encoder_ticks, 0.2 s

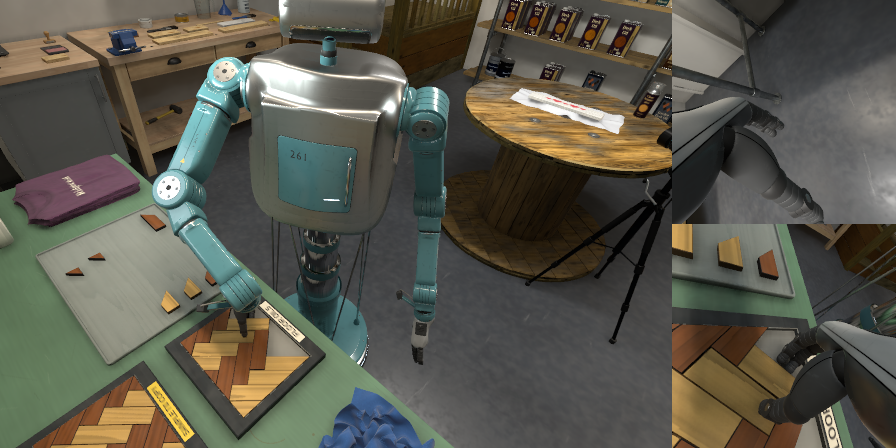R joints 56 14 -84 69 73 -93 -138, 387 -103 834, 21 5 -98, -94 -25 -22, 49, tips 15 17 125, 24 83 125, 6 79 125. L joints -15 14 0 55 1 -20 -1, 152 391 576, -34 24 -91, -94 -1 34, 96, tips 15 12 123, 21 -106 124, 4 -106 125. Torso joints 415. Base. Camera 886 191 1680, -74 -12 -66, -22 97 7
2682,2202,1096,2833,2875,988,477,49,15,17,125,24,83,125,6,79,125,1878,2207,2048,2670,2054,1824,2042,96,15,12,123,21,-106,124,4,-106,125,415,0,0,2048

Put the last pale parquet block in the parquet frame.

2682,2203,1096,2835,2873,989,477,45,15,17,125,24,77,125,6,77,125,1878,2207,2048,2669,2054,1824,2042,96,15,12,123,21,-106,124,4,-106,125,415,0,0,2048
